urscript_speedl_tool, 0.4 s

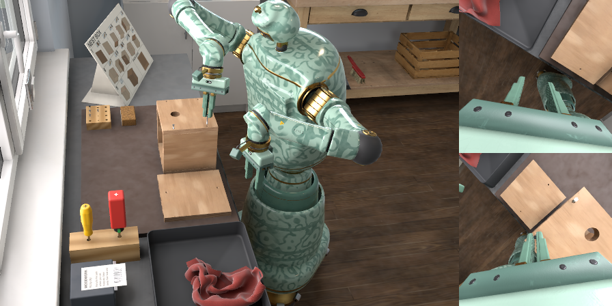R -14 963 1510, -6 95 -30, -95 4 30, 6. L 131 1029 1263, 0 100 0, -49 0 87, 44. Base. Camera 1215, 3 59 80, 100 -6 0

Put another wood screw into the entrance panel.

speedl(in_tool([-0.001, 0.000, 0.003, 0.00, 0.01, 0.00]), a=5) # right
rq_move(254) # right
speedl(in_tool([0.000, 0.000, 0.000, 0.00, 0.00, 0.00]), a=5) # left
rq_move(153) # left
set_base([0.000, 0.000, 0.000])
